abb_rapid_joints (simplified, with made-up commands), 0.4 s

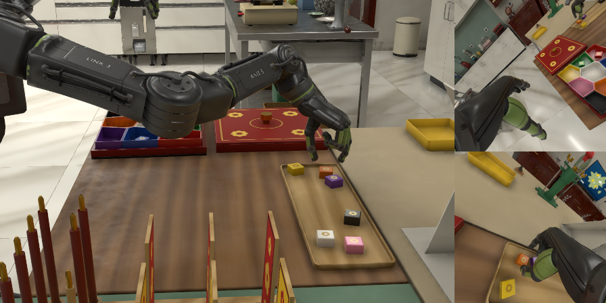R joints 63 42 -58 69 34 -77 63, 636 -398 51, 0 -1 -100, 75 -66 0, 25, tips 15 19 124, 15 74 126, 6 44 74, -10 41 66, -22 39 59. L joints 75 57 -42 100 85 -89 3, 500 275 275, 1 0 -100, -82 57 0, 96, tips 15 12 123, 21 -106 124, 4 -106 125, -13 -107 122, -28 -104 102. Torso joints 324. Base. Camera -118 -1213 495, 49 79 -37, 85 -53 -1
T_ROB_R: MoveAbsJ [63.3,42.4,-57.8,68.5,34.2,-77.0,63.0], v10, fine, tool0;
T_ROB_R: g_MoveTo 24.9;
T_ROB_R: Set_thumb [15.0,19.2,124.3];
T_ROB_R: Set_index [15.1,74.5,125.6];
T_ROB_R: Set_middle [6.5,43.9,73.8];
T_ROB_R: Set_ring [-9.6,40.6,65.6];
T_ROB_R: Set_little [-21.7,39.3,59.2];
T_ROB_L: MoveAbsJ [75.2,57.1,-42.1,100.2,84.6,-88.9,3.3], v10, fine, tool0;
T_ROB_L: g_MoveTo 96.0;
T_ROB_L: Set_thumb [15.1,12.0,123.1];
T_ROB_L: Set_index [21.1,-105.7,124.2];
T_ROB_L: Set_middle [4.0,-106.2,125.3];
T_ROB_L: Set_ring [-12.5,-106.9,121.5];
T_ROB_L: Set_little [-28.1,-104.4,102.2];
Set_torso [324.0];
Set_base [0.0,0.0,0.0];

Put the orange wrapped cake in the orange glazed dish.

T_ROB_R: MoveAbsJ [59.9,43.6,-57.7,69.0,34.7,-71.5,60.8], v80, fine, tool0;
T_ROB_R: g_MoveTo 17.2;
T_ROB_R: Set_thumb [15.0,24.2,124.3];
T_ROB_R: Set_index [15.1,68.5,125.6];
T_ROB_R: Set_middle [6.4,43.9,73.3];
T_ROB_R: Set_ring [-9.6,40.6,65.8];
T_ROB_R: Set_little [-21.5,38.9,59.5];
Set_base [-0.1,0.3,0.0];
